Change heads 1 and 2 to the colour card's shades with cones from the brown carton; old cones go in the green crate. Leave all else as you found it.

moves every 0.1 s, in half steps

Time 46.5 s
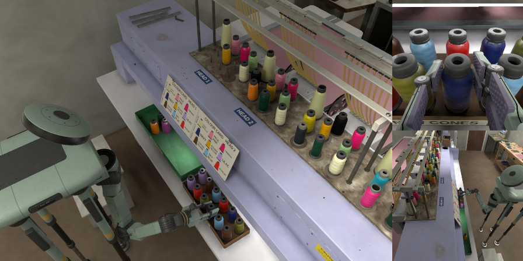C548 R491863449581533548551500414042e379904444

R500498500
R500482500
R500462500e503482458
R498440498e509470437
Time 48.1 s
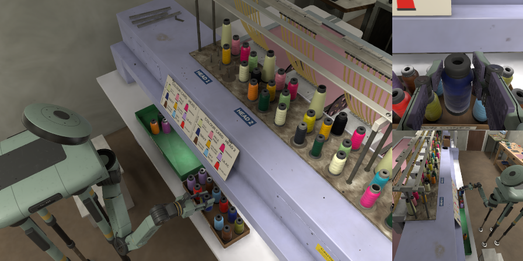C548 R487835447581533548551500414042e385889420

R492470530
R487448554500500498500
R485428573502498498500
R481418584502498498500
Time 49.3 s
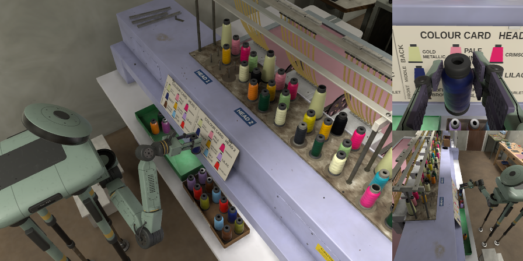C548 R475784498581529551553500415042e424837405

R480414586503498495500
R480414588
R480414586502498498500
R480414586502496498500
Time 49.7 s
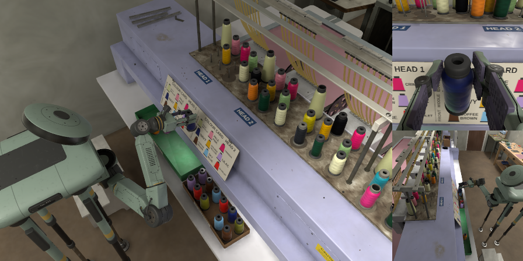C548 R471765517581527552554500416042e437809416

R480414588503496495500
R485418591
R488422599
R494432604501498496500
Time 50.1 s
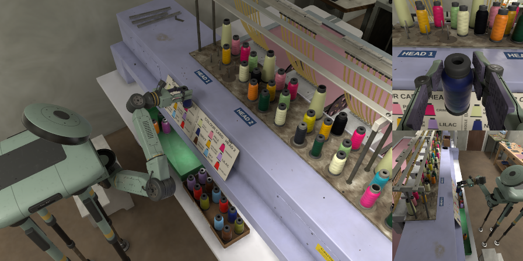C548 R468748538581525553555500416042e442785432

R500438606503498495500e519440598
R507448611503498495500e534468620
R515458616e539490633
R522468620503498497500e534504638
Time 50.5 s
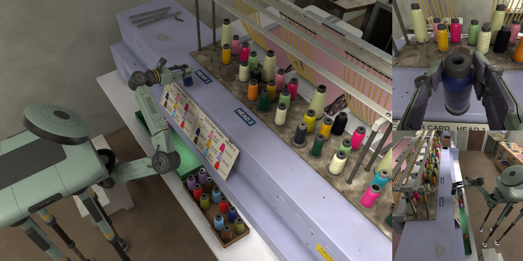C548 R470736563580523555556500417042e447776458

R526478621503498495500e525516638
R531486618501498496500e509510619
R534490620501498496500e500510613
R534490620503498495500e493514610
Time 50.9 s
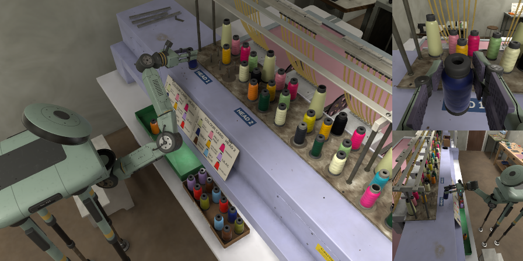C548 R476732589580521556557500418042e449777485

R538494621e483506600
R547498606502498498500e478500580
R557498592e476502571
R567504576502498498500
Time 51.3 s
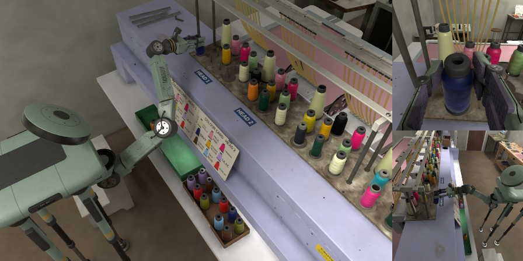C548 R486731611580520557558500418042e444776505

R574506566
R578508557
R574508550
R562506542
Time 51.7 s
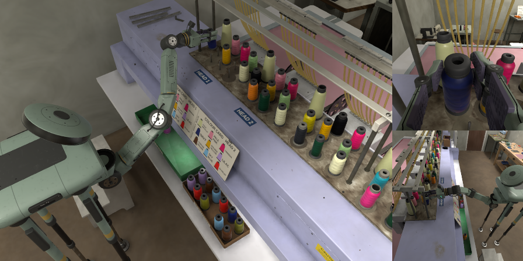C548 R502732623580520557558500419042e437776518

R546506531
R526504515
R511506504
hold
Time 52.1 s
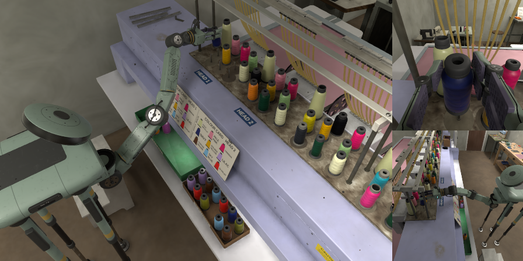C548 R506732626580519557558500419042e433775524

hold
hold
hold
R502516502497500503500
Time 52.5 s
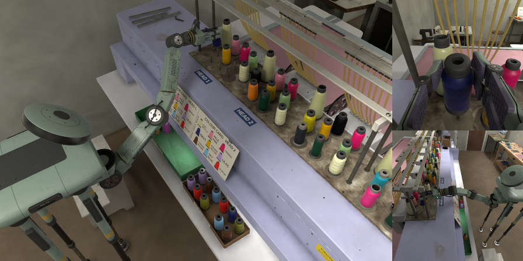C548 R506733626580520557558500419042e433775524

R505534503495500507500
R510548506494500510500
R511554506492500510500
R508552507492500510500
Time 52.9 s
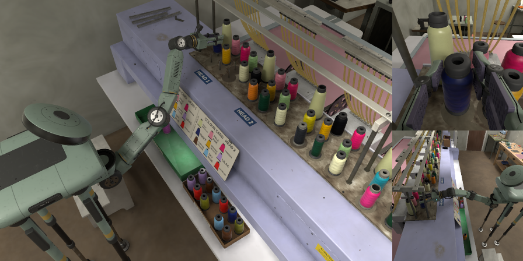C548 R508743628578528556558500419042e435778524

R505540505494500510500
R503528503
R502520502499500504515
R502510500498500502500
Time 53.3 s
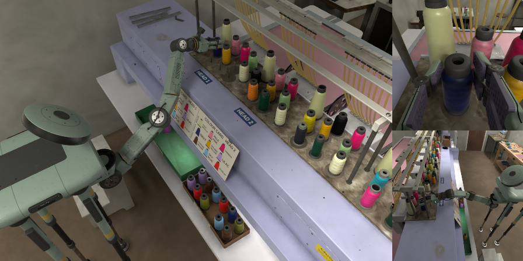C548 R509749628577532555558500419046e436780525

hold
hold
hold
R500502500
hold
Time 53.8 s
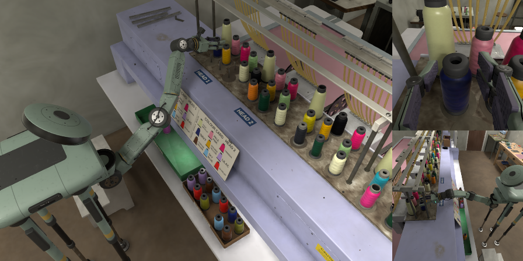C548 R509749628577533555558500419057e435780525

hold
hold
R488492492
R473484481
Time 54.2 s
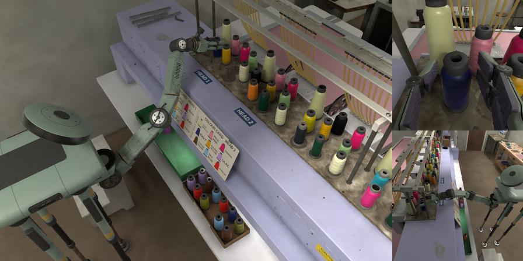C548 R507748627577533555558500419057e436780524

R458474466
R455472454500500500509
R476476434e534504439
R504482413500498498500
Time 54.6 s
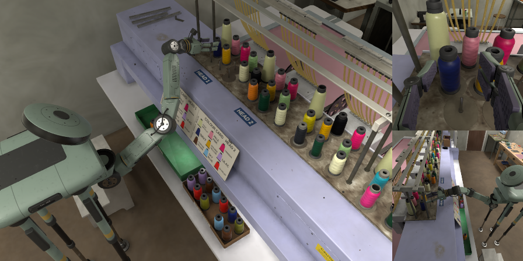C548 R500743615577532555558500419064e442780513

R530492402502498498500
R541496397
R545498396502500500500
R547498396502500498500
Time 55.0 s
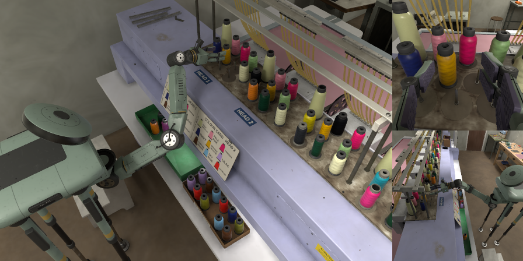C548 R509742593577529556559500419066e451784494

R548498398502498498500
R548498400502498498500e519530426
R543498405502500498500
R540500412502500498500
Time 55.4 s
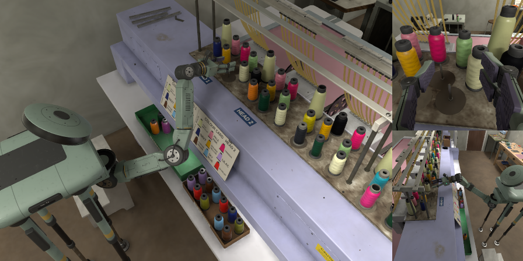C548 R518741571577527557560500420066e456790477

R529498434
R521500457
R508500482
R503500493
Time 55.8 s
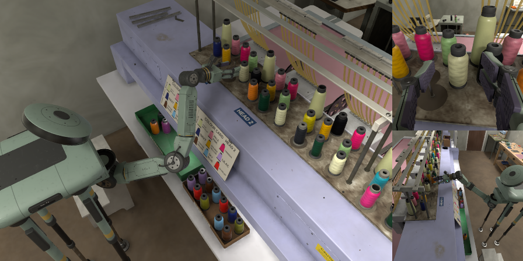C548 R522741563577526558560500420066e456792470

hold
hold
R512506510
R527514519
R541524528
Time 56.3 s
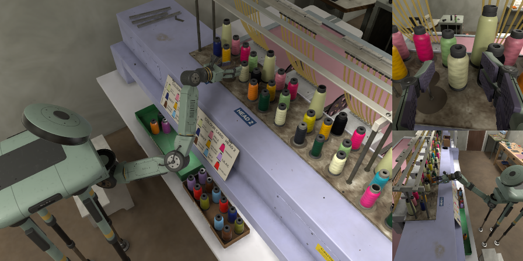C548 R525743565577527558560500420066e456793472

R550526532502500500493
R550524534
R546522533
R536516525500500498500
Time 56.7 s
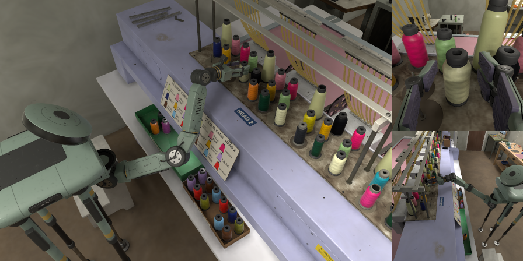C548 R535748572577526558560501420059e457794479

R527510521500500498461
R515504511
hold
R502500498
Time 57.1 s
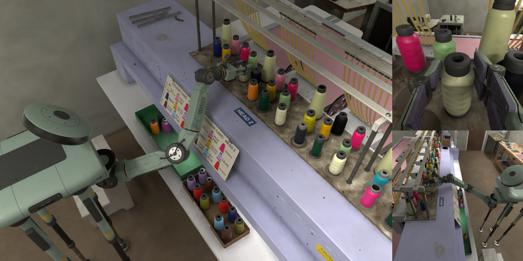C548 R539749575577526558560500420045e457794482

hold
hold
R500498500
R500484500
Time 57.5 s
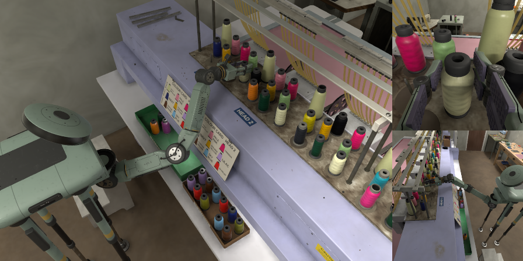C548 R539749575577526558560500420044e457794482

R500464500
R498440500
R493430497
R476436485
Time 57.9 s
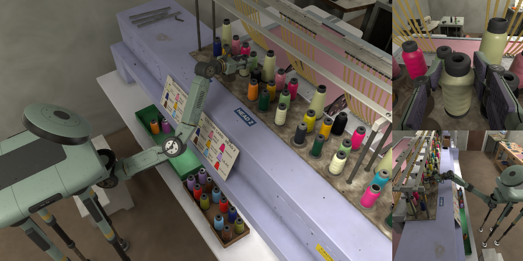C548 R539738575577526558560500420044e453785487

R456450468
R436472448e507504445
R417490438e513520428
R417500438
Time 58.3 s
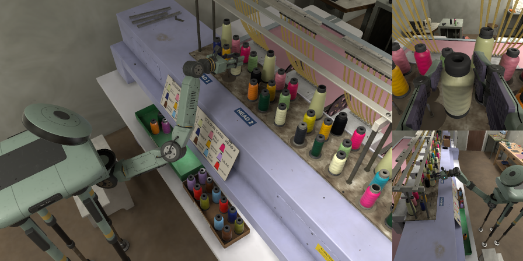C548 R525731565578525558560500420044e454785476

R424502443
R441502455
R461502472
R481502488
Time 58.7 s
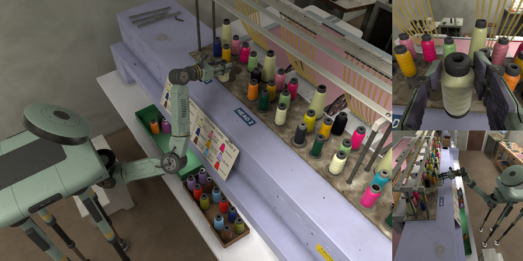C548 R512731555578525558560500420044e454787465

hold
hold
hold
R481502498500496500500
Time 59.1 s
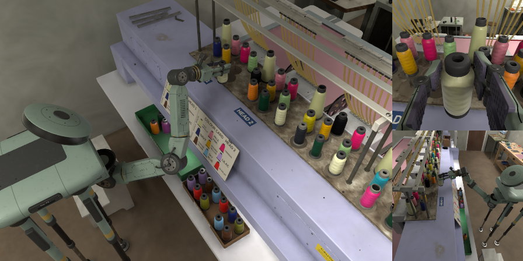C548 R511731555577526558560500420044e454787465

R460504496500492500500
R433508492500486500500
R410512491500480500500e505524476
R396516490498476500500e506528478
